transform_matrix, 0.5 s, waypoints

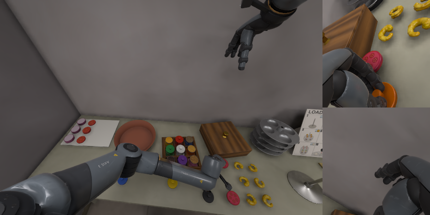R 577 -187 578, 0 0 -100, 100 0 0, 96, tips 17 -13 122, 29 106 123, 6 107 125, -18 107 121. L 423 -253 24, 0 0 -100, -74 67 0, 7, tips 17 -34 123, 24 -57 124, 6 -56 125, -13 -41 62. Base. Camera 133 11 725, 73 10 -67, 14 -99 0
right matrix: 0.000 1.000 0.000 0.577 1.000 0.000 0.000 -0.187 0.000 0.000 -1.000 0.578; gripper: 0.096; thumb: 0.017 -0.013 0.122; index: 0.029 0.106 0.123; middle: 0.006 0.107 0.125; ring: -0.018 0.107 0.121
left matrix: -0.674 -0.739 -0.004 0.423 -0.739 0.674 0.000 -0.253 0.003 0.002 -1.000 0.024; gripper: 0.007; thumb: 0.017 -0.034 0.123; index: 0.024 -0.057 0.124; middle: 0.006 -0.056 0.125; ring: -0.013 -0.041 0.062
base: 0.000 0.000 0.000

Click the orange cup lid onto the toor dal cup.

left matrix: -0.674 -0.739 -0.003 0.439 -0.739 0.674 -0.001 -0.233 0.003 0.002 -1.000 0.083; gripper: 0.000; thumb: 0.020 -0.057 0.113; index: 0.023 -0.046 0.120; middle: 0.006 -0.043 0.118; ring: -0.013 -0.042 0.058
